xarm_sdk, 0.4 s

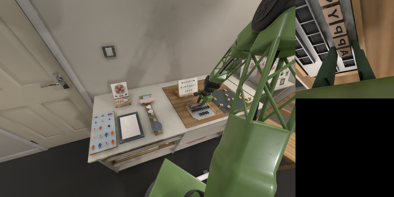R 721 141 21, 0 0 -100, 67 75 0, 33. Base. Camera 8 237 687, 59 36 -73, 52 -85 0
arm.set_servo_cartesian([721.0, 140.9, 20.5, -180.0, 0.0, 138.2])
arm.set_gripper_position(269)
base.move(0.0, 0.0, 0.0)

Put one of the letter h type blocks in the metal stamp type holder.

arm.set_servo_cartesian([724.5, 138.4, 55.6, -180.0, -0.1, 137.7])
base.move(-0.1, 0.1, 0.0)
